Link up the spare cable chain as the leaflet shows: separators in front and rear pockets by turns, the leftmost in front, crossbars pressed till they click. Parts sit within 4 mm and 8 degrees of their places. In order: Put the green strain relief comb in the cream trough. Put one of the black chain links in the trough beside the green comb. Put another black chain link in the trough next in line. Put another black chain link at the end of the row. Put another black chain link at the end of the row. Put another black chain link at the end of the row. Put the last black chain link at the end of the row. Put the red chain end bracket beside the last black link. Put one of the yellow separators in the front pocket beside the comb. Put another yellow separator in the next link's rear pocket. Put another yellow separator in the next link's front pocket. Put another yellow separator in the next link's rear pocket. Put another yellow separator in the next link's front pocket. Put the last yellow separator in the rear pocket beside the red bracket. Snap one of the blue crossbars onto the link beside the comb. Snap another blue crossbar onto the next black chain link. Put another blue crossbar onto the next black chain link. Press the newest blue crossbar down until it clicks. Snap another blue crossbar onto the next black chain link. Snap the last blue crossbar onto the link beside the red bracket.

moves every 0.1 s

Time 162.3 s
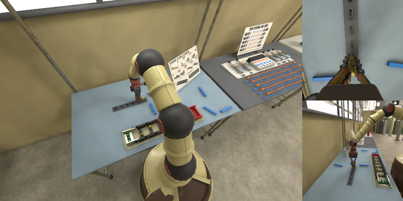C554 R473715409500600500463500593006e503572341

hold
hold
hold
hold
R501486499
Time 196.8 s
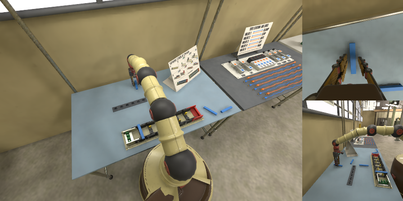C554 R463721461501600499598500522038e498613368

R501509498
hold
hold
R500498498500500501473
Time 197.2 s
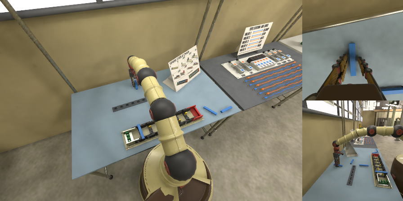C554 R463723461500600500598500522038e498615368

hold
hold
hold
hold
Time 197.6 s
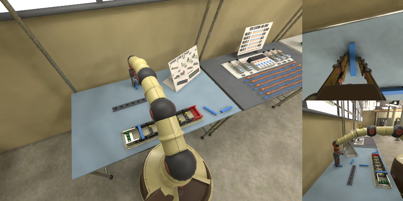C554 R463723461499600500598501522035e498615368

hold
hold
hold
hold
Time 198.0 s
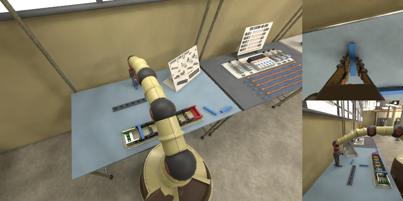C554 R463723461500600500598501522019e498615368

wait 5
R500497497
hold
hold
hold
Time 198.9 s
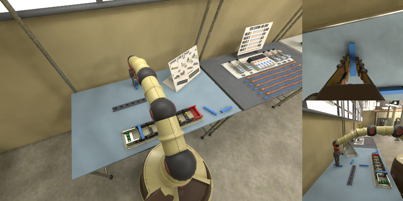C554 R463723460500600500598501522019e498614368

hold
R501486498
R501473496
R503458488501499500500
R507454476
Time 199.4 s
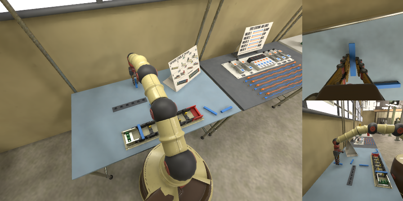C554 R464717460499600500598501522019e499606366

R511461463500498499500
R514472453
R517486445498498499500
R519491439499498500500
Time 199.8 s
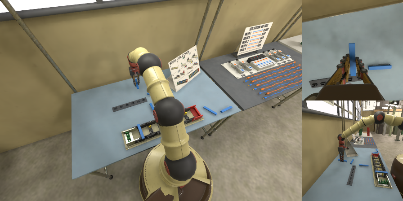C554 R468704445500600501597500524019e503584354

R520496434499497500500
R521497432499497500500
R521497432498497499500
R521498432498497499500
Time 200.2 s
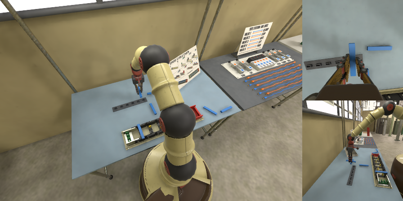C554 R478702417500600501596500528019e508567339

R521498432499497500500
R521498433499497500500
R521497433499497500500
R521497433498497499500
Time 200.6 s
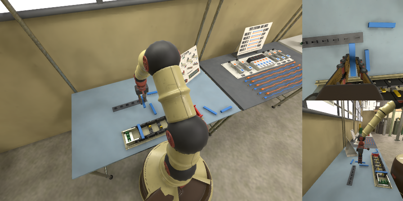C554 R485702394499600501595500532019e513555323

R521498432498497499500
R521498433
R521498434499498500500
R521499435499498500500
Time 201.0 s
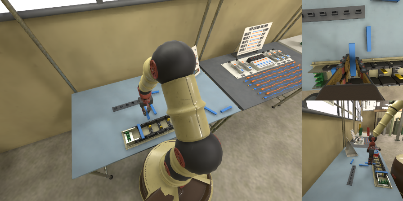C554 R493702367500600501594500535019e518547307

R519501440499498500500
R516503448
R512507463499499500500
R508511477
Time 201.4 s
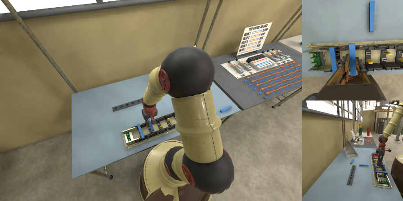C554 R500703345500600501593500537019e522544296

R504511489
hold
hold
hold
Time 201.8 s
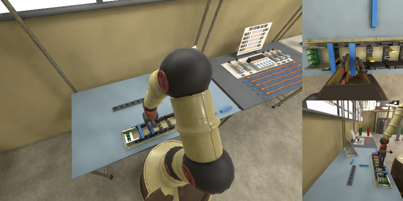C554 R502706341500600500593500537019e522545297

hold
hold
hold
R501500500
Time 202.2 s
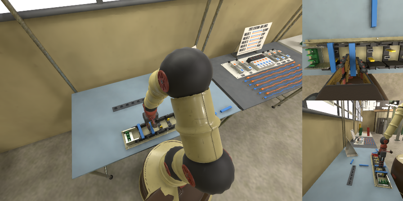C554 R502706341500600500593500537019e522545297

R502500501
hold
hold
hold
hold
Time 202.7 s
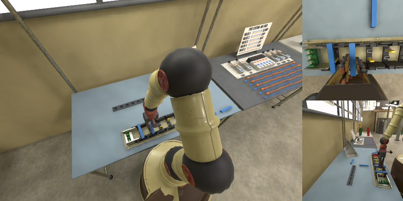C554 R502707341500600500593500537019e521545297

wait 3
R500500499
R500502499
R500504499
R501505500
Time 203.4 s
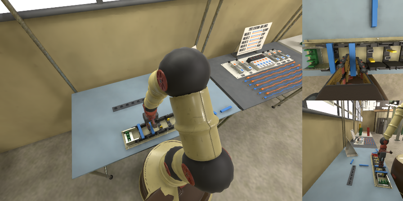C554 R502708341500600500593500537019e521545298

R501505500
R501505500
R501504500
R501504499
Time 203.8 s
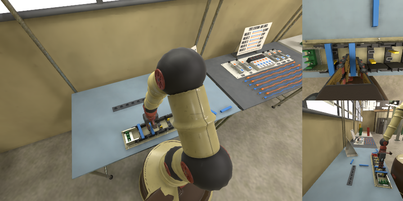C554 R502710341500600500593500537019e520547300

R501504499
R501505499
R501506500
R501508500
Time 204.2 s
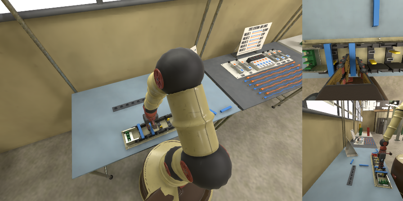C553 R502711341500600500593500537019e519548302

hold
hold
R501503500
R501500499500501500514
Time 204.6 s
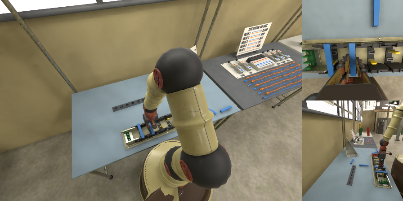C553 R501712342500600500593500537019e519548303

hold
R501499499
hold
hold
